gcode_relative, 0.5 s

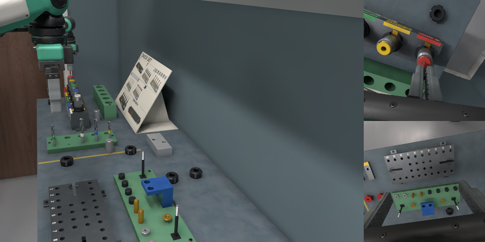R 461 -424 334, 0 0 -100, 0 100 0, 110. L 578 512 181, 0 0 -100, -17 99 0, 5. Base. Camera 436 -1146 568, 39 84 -38, 91 -40 6

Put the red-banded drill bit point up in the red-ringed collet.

T2 G91 G1 X-0.3 Y-0.6 Z0.0 A0.0 B0.0 C0.0 S32.7
